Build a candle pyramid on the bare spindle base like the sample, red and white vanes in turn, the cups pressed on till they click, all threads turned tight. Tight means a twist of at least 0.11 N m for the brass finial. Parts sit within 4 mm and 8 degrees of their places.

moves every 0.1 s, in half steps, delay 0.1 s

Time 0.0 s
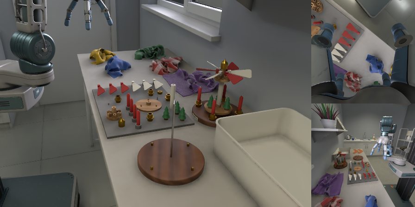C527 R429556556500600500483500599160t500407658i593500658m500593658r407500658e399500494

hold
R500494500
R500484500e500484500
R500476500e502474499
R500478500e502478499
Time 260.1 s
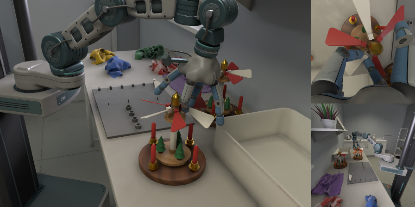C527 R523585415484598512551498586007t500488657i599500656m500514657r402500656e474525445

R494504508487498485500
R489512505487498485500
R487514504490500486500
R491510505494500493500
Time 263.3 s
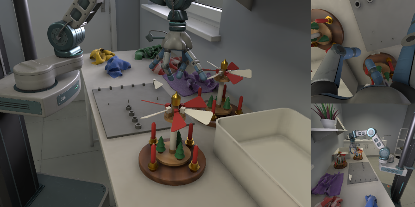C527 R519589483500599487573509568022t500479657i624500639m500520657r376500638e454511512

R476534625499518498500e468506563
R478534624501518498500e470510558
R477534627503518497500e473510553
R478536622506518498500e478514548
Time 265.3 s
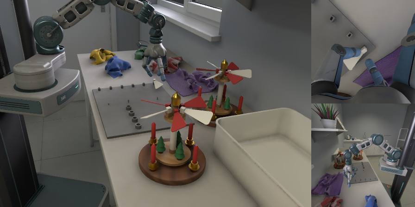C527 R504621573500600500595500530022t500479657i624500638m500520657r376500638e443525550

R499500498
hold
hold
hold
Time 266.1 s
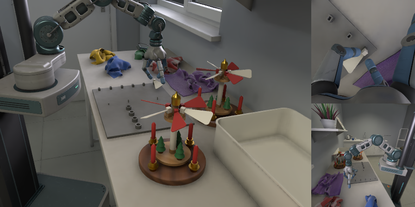C527 R504627573499600500595501530022t500479657i624500638m500520657r376500638e444527551

hold
R500504500
hold
hold
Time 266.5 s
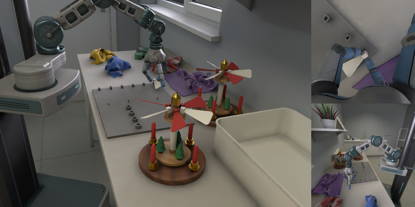C527 R504629573500600500595500530022t500479657i624500638m500520657r376500638e445528551

hold
R499502498t500505500m500495500
hold
Rt500505500m500495500
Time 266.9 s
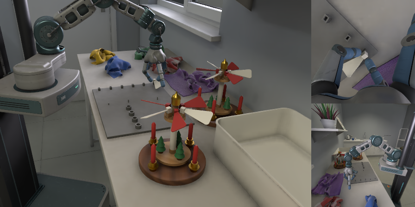C527 R504629573500600500595500530017t500482657i624500638m500518657r376500638e445528551

R500500500t500505500m500495500
Rt500505500m500495500
Rt500501500m500499500
Rt500503498m500495497r501500502
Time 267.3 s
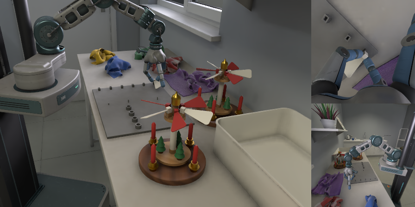C527 R504629573500600500595500530009t500486658i624500638m500514658r376500638e445528551

Rt500506496i497500503m500490494r504500504
Rt500508496i493500506m500487493r507500506
Rt500507496i493500506r507500506
R499490498t500507496i493500506r507500505
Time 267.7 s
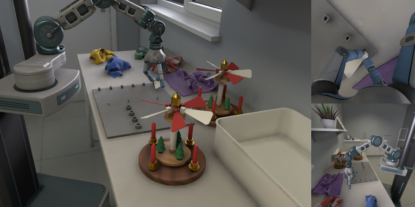C527 R504629573500600500595500530007t500487657i618500643m500513657r381500643e445528551

R499470498500502500500i493500505r507500505
R500452479500514500500i493500505r507500505
R500440448502534499500i493500505r507500505
R502442418504554501500i493500505r507500505e478466452
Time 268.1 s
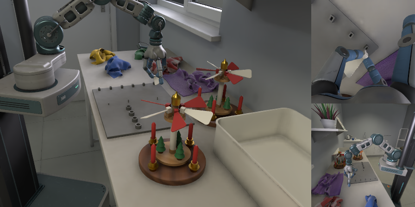C527 R504622570500600500597500523007t500487657i611500648m500513657r389500648e443525549

R500450402504566501500r507500504
R500458396504570501500i499500501r507500504
R502460396506572500500t500507497i502500498
R502462394506572498500r505500502
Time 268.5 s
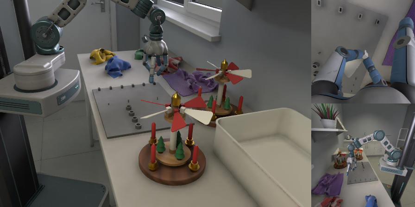C527 R504611549501600504597500474007t500487657i607500652m500513657r397500653e439517538

R500464394504572499500
R498464395503572497500r504500502
R500466394503570497500e481484462
R500464396503570497500e482488464
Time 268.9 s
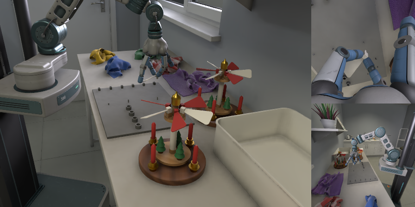C527 R504602523507600506564500423007t500487657i609500650m500513657r402500656e433509526

R502464396503572495500e487486466
R502466396501572496500e488488470
R502468396501572496500
R505468397501572496500
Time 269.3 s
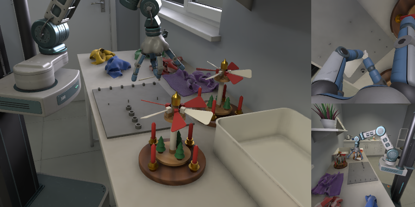C527 R504595503512599503521500402007t500487657i609500650m500513657r402500656e431508520

R511468397499572496500
R515470398498570494500
R515470398498570494500
R515470396496572495500
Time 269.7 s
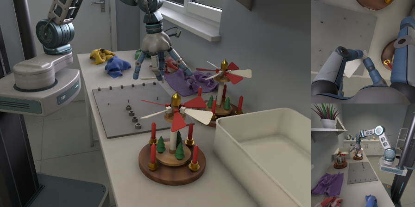C527 R507588478516599494461501408007t500487657i609500650m500513657r402500656e434506512

R519472397497572497500
R519472397495570497500e543522467
R519472395495570495500
R517474398495572495500
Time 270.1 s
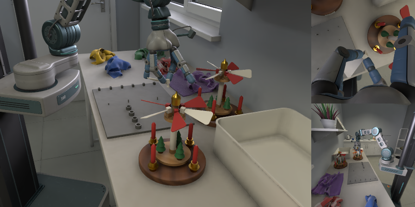C527 R511582458513598485423500436007t500487657i609500650m500513657r402500656e441509507

R519476397493572498500
R518484402494566500500
R515494413496558499500
R509506435498544501500
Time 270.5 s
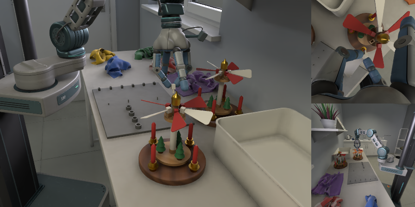C527 R514578436505597477402501483007t500487657i609500650m500513657r402500656e455513497

R505518465498524501500
R503518487498510501500
R499508498
hold
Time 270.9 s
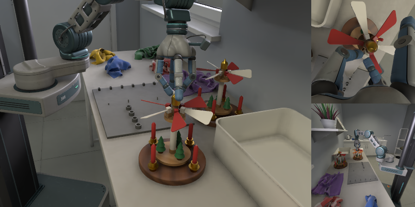C527 R515581429500597476400500500007t500487657i609500650m500513657r403500656e463517490

hold
hold
hold
R501512496
